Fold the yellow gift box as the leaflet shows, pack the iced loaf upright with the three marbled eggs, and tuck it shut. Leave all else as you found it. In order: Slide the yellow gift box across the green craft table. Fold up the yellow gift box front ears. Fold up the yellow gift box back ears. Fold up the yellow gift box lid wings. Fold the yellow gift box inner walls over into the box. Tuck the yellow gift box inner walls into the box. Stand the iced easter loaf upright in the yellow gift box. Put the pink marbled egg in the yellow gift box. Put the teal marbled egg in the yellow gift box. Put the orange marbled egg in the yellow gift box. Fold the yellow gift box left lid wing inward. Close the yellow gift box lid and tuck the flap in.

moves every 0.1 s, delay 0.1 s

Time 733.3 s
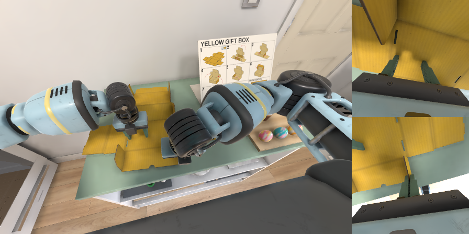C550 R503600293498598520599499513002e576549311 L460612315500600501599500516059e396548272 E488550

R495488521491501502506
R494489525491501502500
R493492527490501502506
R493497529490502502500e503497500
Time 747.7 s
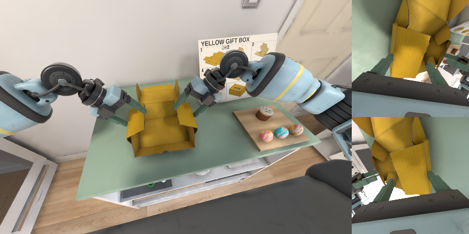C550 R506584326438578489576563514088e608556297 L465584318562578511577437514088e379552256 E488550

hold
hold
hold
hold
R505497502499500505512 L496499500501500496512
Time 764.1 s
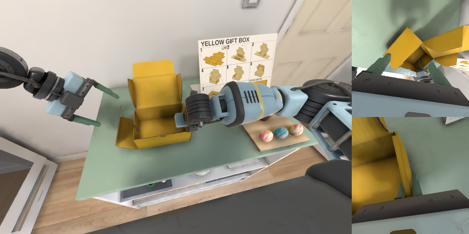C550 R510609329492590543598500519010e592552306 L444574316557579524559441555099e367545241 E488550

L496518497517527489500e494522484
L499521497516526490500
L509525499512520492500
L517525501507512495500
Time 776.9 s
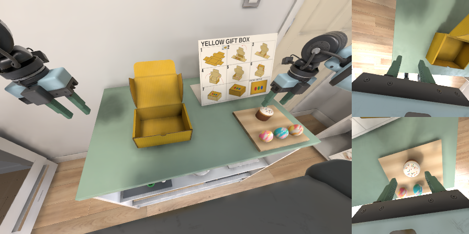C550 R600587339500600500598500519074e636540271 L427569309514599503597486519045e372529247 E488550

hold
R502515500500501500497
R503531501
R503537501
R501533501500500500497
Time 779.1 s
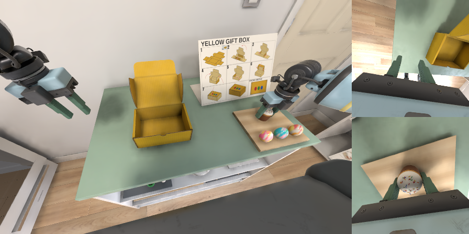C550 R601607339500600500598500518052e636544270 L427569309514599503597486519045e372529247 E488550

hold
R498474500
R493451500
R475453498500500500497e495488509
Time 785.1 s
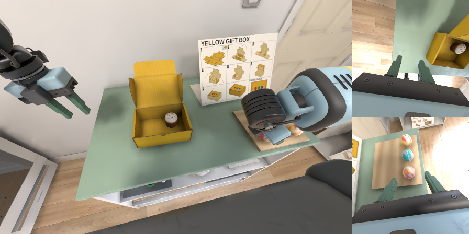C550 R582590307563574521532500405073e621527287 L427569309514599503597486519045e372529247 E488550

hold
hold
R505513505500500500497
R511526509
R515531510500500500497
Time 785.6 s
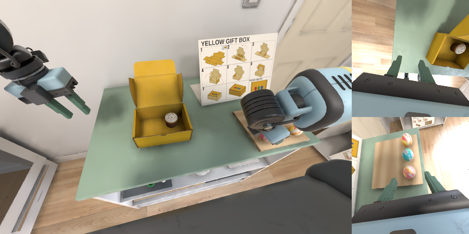C550 R584594309564574521532500405070e622529287 L427569309514599503597486519045e372529247 E488550

R516528509
R514521506500500500497
R510514504
R506507502501499500497e504500498
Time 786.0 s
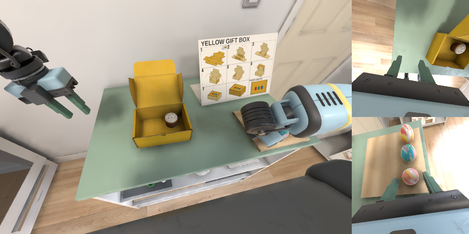C550 R590604312564574521532499405065e625534285 L427569309514599503597486519045e372529247 E488550

hold
R500500500500500500497
hold
R500500500500500501497
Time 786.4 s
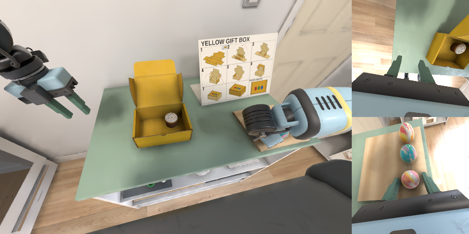C550 R591606312564574521532500405059e625533285 L427569309514599503597486519045e372529247 E488550

hold
R500500500500500500497
hold
R500500500500500500497
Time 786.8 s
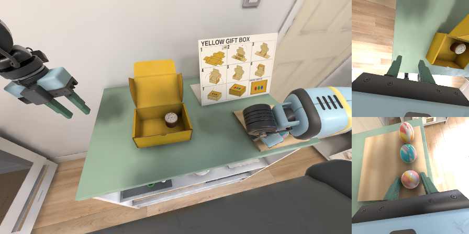C550 R591606312563574521532500405053e625533284 L427569309514599503597486519045e372529247 E488550

hold
R500500500500500500497
hold
R500500500500500500497
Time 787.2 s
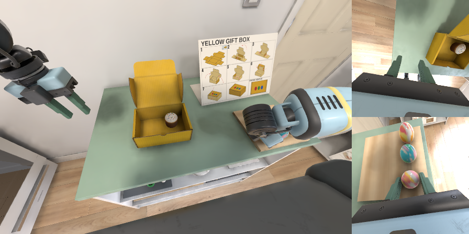C550 R591606312563574521532500405047e625533284 L427569309514599503597486519045e372529247 E488550

hold
R500500501500500500497
hold
hold
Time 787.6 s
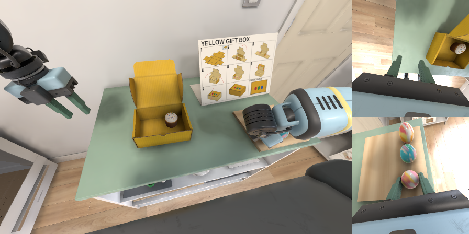C550 R591606312563574521532500405043e625533284 L427569309514599503597486519045e372529247 E488550

hold
hold
R498475501
R493452501499498501500
R476454502496492503500
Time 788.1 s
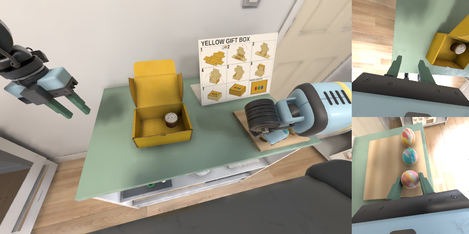C550 R589595312562575522533500406043e627530282 L427569309514599503597486519045e372529247 E488550

R458467505493486504500e479476517
R446480508491483505500e467477526
R441489508489481506500e463483527
R440493507489480506500e463487525
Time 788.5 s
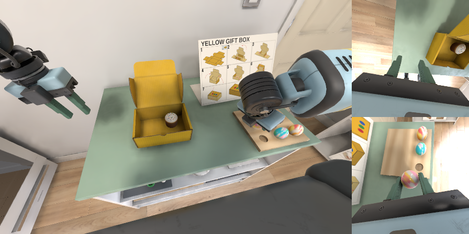C550 R568585315551582525556491417043e614521292 L427569309514599503597486519045e372529247 E488550

R440493507490481507500e463489522
R439493507489481507500e463492520
R439493507489480507500e463495518
R439493507489480507500e463497516
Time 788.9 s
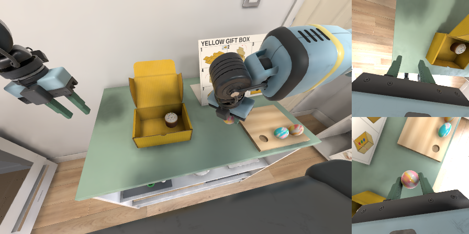C550 R541582318535591523578485440043e597517301 L427569309514599503597486519045e372529247 E488550

R440493506490480507500e464499514
R439496506490480508500e463503513
R438498506490480508500e461506512
R439500506489480507500e457509511
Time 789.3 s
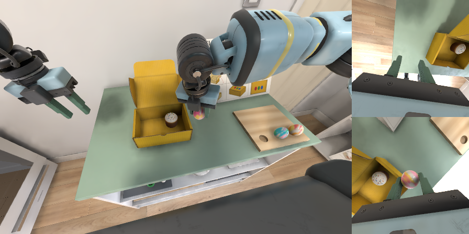C550 R514580320519597516594486468043e580518307 L427569309514599503597486519045e372529247 E488550

R439501506489480507500e456511509
R439501506490480507500e456512506
R441502506490481507500e455513503
R442508506490481507500
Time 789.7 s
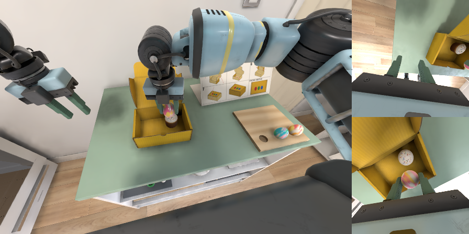C550 R487581322507600502600493500043e560523309 L427569309514599503597486519045e372529247 E488550

R448517506492483507500
R467535504495489504500
R487549502498496502500
R499548502
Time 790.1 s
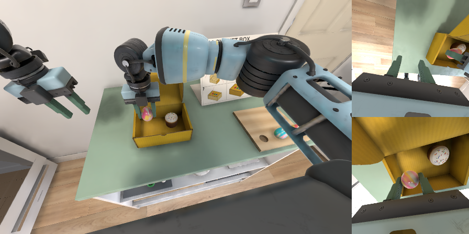C550 R471594323501600494598500518043e546534309 L427569309514599503597486519045e372529247 E488550

R501539501
R500527500
R500517500
R501507501
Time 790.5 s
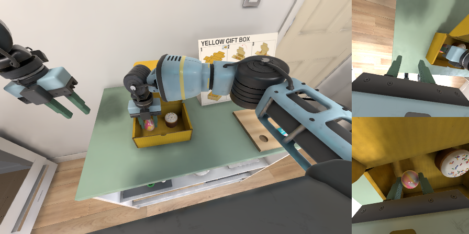C550 R471607324501600494598500518043e546541309 L427568309514599503597486519045e372529247 E488550

hold
hold
hold
R500500500500500500511
hold
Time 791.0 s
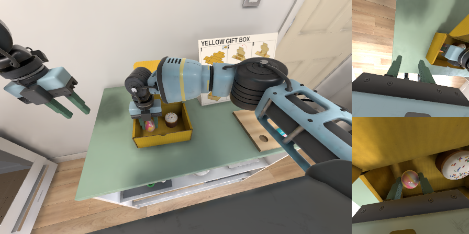C550 R471607324501600494598500518043e546541309 L427568309514599503597486519045e372529247 E488550

hold
hold
R500496500
R500476500
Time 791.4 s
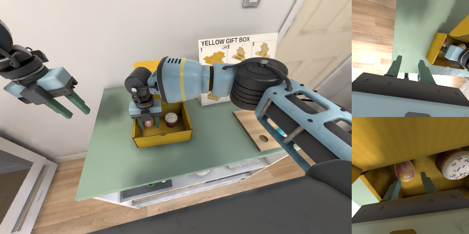C550 R471607324501600494598500518054e546541309 L427569309514599503597486519045e372529247 E488550

R502455499
R510448498501502499500e510466500
R521455498503506497503e520468500
R537472497506511496500e534477502
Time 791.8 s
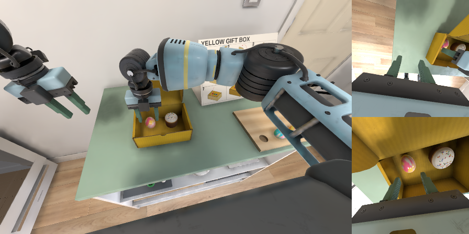C550 R474589324502600496599499515054e551529310 L427569309514599503597486519045e372529247 E488550

R551491496508514495500e545483501
R557499496509516494500e549487499
R557501495509517494503e546489496
R557500495509517494500
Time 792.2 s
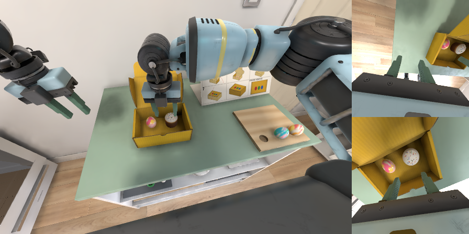C550 R496585322509599508599492492060e571522309 L427569309514599503597486519045e372529247 E488550

R557501494509516494500
R558500495509516494500
R558500495509517494504
R558500495509517494500e539494485
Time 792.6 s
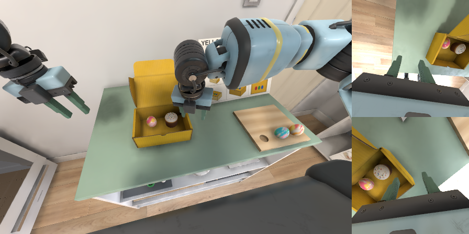C550 R522584320520596518593487466064e590519304 L427568308514599503597486519045e372529247 E488550

R558500494509516494500e537495483
R558500494509516494500
R558500494509517494503
R558501494509517494500
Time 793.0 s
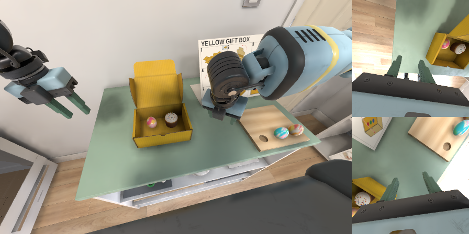C550 R547584317533591526581487442067e608520296 L427569309514599503597486519045e372529247 E488550

R557503494509516494500e537507475
R557505494509516494500e536511473
R557507494509516494504e535515471
R557508493509516494500e534517468
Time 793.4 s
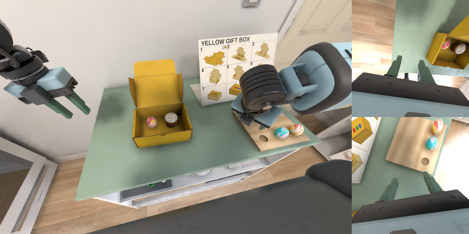C550 R573586315547584528563491423071e624525284 L427569309514599503597486519045e372529247 E488550

R556508493509516494500e532519466
R551508494509515495500e526518467
R542507495507512496500
R525503497504507497500
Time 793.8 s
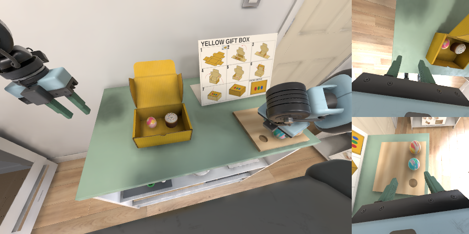C550 R596589312559576527543499410071e636533269 L427569309514599503597486519045e372529247 E488550

hold
R500500500
hold
R501503501500500500497
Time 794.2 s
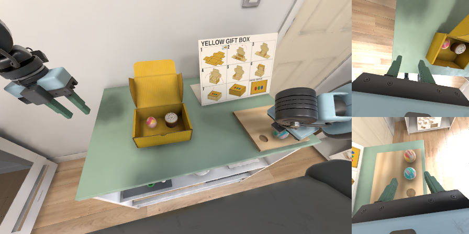C550 R600590311561574526539500408071e637534268 L427569309514599503597486519045e372529247 E488550

R506514504500500500496
R511525506
R515529507500500500497
R516526508
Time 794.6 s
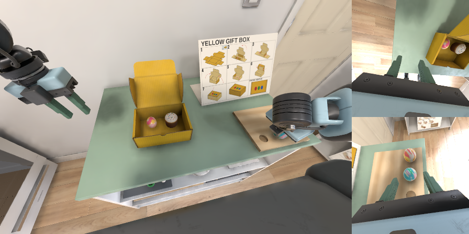C550 R604597313562574526539500408063e638537267 L427569309514599503597486519045e372529247 E488550

R514520507501500500497
R510514504
R506508502500500500497
R502502501
